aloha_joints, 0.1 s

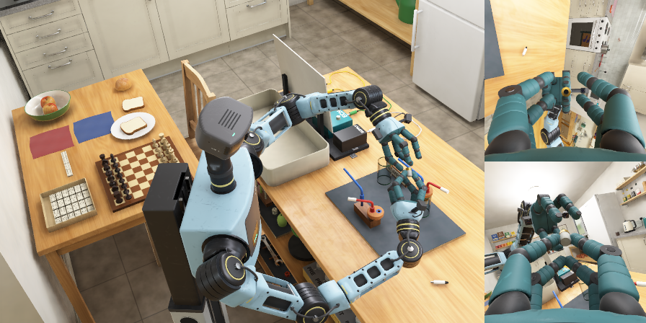R joints 40 -9 -27 64 -59 56 -158, 537 167 323, 3 91 41, 93 12 -33, 9, tips 19 -13 130, 19 12 131, -19 5 130, -19 -5 130. L joints 64 67 -42 106 -74 61 -18, 545 202 356, 49 -69 -54, 35 -41 84, 31, tips 19 24 131, 19 -24 131, -19 -25 132, -19 25 131. Torso joints 751. Base. Camera 353 -1015 1394, -18 75 -64, 98 12 -13
[1.123, 1.178, -0.731, 1.857, -1.284, 1.068, -0.316, 0.28, 0.019, 0.024, 0.131, 0.019, -0.024, 0.131, -0.019, -0.025, 0.132, -0.019, 0.025, 0.131, 0.698, -0.162, -0.477, 1.118, -1.025, 0.983, -2.761, 0.08, 0.019, -0.013, 0.130, 0.019, 0.012, 0.131, -0.019, 0.005, 0.130, -0.019, -0.005, 0.130, 0.751, 0.000, 0.000, 0.000]

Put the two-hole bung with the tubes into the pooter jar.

[1.175, 1.217, -0.718, 1.835, -1.248, 1.270, -0.448, 0.27, 0.019, 0.023, 0.131, 0.019, -0.024, 0.131, -0.019, -0.024, 0.131, -0.019, 0.024, 0.131, 0.699, -0.162, -0.477, 1.117, -1.025, 0.983, -2.761, 0.00, 0.019, 0.001, 0.124, 0.019, -0.010, 0.120, -0.019, -0.013, 0.119, -0.019, 0.013, 0.119, 0.751, 0.000, 0.000, 0.000]
